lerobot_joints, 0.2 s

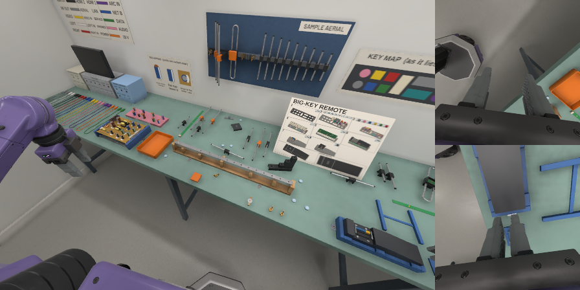R joints 151 105 31 90 -67 -110 128, 390 -601 943, 0 1 -100, 98 -18 0, 14. L joints 128 110 74 112 -33 -149 -6, 329 541 1092, 0 0 -100, 94 34 0, 50. Torso joints 805. Base. Head 14 46. Camera 128 21 1522, 68 17 -72, 25 -97 0
{"right_j1.pos": 150.7, "right_j2.pos": 105.3, "right_j3.pos": 31.0, "right_j4.pos": 89.9, "right_j5.pos": -66.9, "right_j6.pos": -110.4, "right_j7.pos": 128.4, "right_grip.pos": 15, "left_j1.pos": 128.1, "left_j2.pos": 109.6, "left_j3.pos": 74.0, "left_j4.pos": 112.0, "left_j5.pos": -33.0, "left_j6.pos": -149.0, "left_j7.pos": -5.8, "left_grip.pos": 53, "t1.pos": 804.6, "forward.pos": 0.0, "left.pos": 0.0, "turn_left.pos": 0.0, "pan.pos": 14.2, "tilt.pos": 45.7}

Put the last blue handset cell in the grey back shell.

{"right_j1.pos": 150.1, "right_j2.pos": 103.3, "right_j3.pos": 29.1, "right_j4.pos": 77.4, "right_j5.pos": -68.1, "right_j6.pos": -104.2, "right_j7.pos": 114.6, "right_grip.pos": 15, "left_j1.pos": 128.2, "left_j2.pos": 109.6, "left_j3.pos": 73.9, "left_j4.pos": 111.9, "left_j5.pos": -33.2, "left_j6.pos": -149.0, "left_j7.pos": -5.9, "left_grip.pos": 53, "t1.pos": 804.7, "forward.pos": 0.0, "left.pos": 0.0, "turn_left.pos": 0.0, "pan.pos": 14.2, "tilt.pos": 45.7}
